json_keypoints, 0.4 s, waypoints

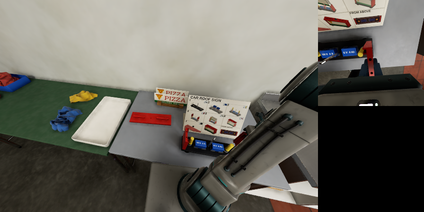R 334 -321 192, -1 0 -100, -8 -100 0, 14. Base. Camera 2 160 782, 68 8 -73, 11 -99 0
{"arm": {"points": [334.4, -321.9, 312.1, 335.1, -304.7, 192.2, 332.5, -338.2, 192.1]}, "base": [0.0, 0.0, 0.000]}

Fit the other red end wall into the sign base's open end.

{"arm": {"points": [334.8, -322.1, 268.0, 334.9, -311.7, 148.0, 333.4, -331.6, 148.0]}}
